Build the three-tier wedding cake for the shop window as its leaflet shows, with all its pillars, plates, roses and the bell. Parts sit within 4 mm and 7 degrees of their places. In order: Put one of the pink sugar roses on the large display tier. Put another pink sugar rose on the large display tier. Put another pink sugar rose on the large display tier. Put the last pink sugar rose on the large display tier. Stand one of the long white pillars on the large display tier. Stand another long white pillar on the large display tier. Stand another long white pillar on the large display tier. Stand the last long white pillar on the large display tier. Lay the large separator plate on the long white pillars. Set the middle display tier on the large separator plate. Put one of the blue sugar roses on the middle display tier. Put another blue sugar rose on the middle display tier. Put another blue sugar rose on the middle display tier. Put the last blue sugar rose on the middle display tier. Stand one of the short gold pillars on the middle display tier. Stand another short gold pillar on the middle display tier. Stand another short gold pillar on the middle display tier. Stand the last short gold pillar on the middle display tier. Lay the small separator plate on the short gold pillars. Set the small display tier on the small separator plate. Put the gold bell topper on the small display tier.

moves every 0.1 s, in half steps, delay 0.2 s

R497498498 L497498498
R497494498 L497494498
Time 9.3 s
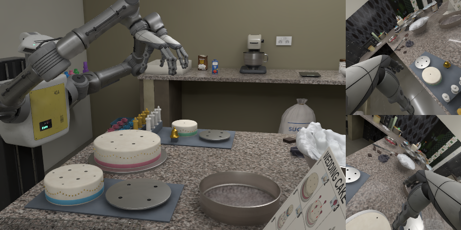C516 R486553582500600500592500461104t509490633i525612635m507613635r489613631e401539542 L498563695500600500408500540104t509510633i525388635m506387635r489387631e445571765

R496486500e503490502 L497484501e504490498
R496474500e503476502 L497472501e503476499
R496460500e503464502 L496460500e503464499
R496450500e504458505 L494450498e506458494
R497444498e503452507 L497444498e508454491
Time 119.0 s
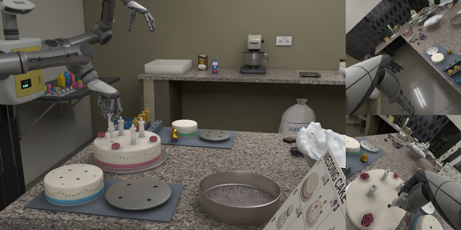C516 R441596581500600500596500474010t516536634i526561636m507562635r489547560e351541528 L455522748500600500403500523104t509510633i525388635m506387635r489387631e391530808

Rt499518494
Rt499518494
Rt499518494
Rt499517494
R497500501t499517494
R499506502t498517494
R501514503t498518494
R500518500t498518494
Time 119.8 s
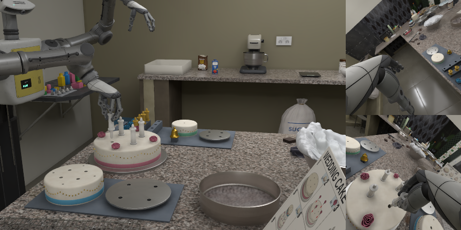C516 R441596581500600500596500474010t516535634i526561636m507562635r489547560e352541528 L455522748500600500403500523104t509510633i525388635m506387635r489387631e391530808

R498518499t498518494
R497514501t498517494
R497510501t498517494
Rt498517494
Rt498517495
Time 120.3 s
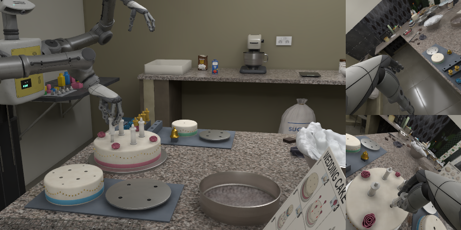C516 R441601582500600500596500474010t516535634i526561636m507562635r489547560e352543528 L455522748500600500403500523104t509510633i525388635m506387635r489387631e391530808

Rt498517495
Rt498517495
R497500501t498518494
R497510501t498518494
R498520499t497518494
R498526499t497518494
R498526499t497518494
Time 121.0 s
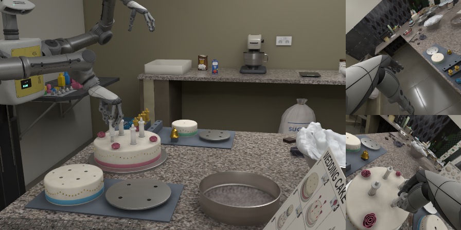C516 R441603582500600500596500474010t516535634i526561636m507562635r489547560e353545528 L455522749500600500403500523104t509510633i525388635m506387635r489387631e391530808

R497524501t497518494
R497518501t497518494
R497510501t497518494
Rt497518494
Rt497517495i498489496
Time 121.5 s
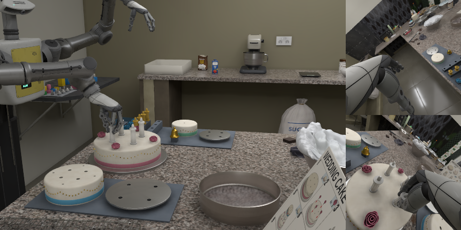C516 R441608581500600500596500474010t516535634i526561636m507562635r489547560e353547529 L455522748500600500403500523104t509510633i525388635m506387635r489387631e391530808

Rt497518495
Rt497513496i498491497m500496498
Rt499505499i499497499m500499499
Rt500499500i499500500m500501500
Ri500501500
Rm500501500
Rt500500499i500502500m500501500
Rt500498499i499504500m500503500
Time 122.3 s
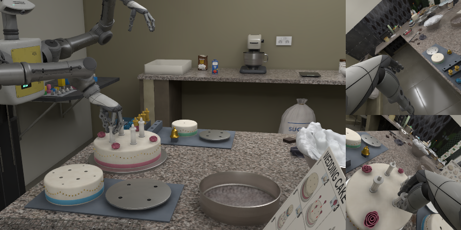C516 R441609581500600500596500474013t516533635i526562636m507563635r489547560e353547529 L455522749500600500403500523104t509510633i525388635m506387635r489387631e391530808

Rt499494499i500509499m500508500r500499503
Rt499491500i500512499m500512500r500497507
Rt498490500i500512499m500512500r500497507
Rt499494500i500508500m500507500r500498507
Rt500499500
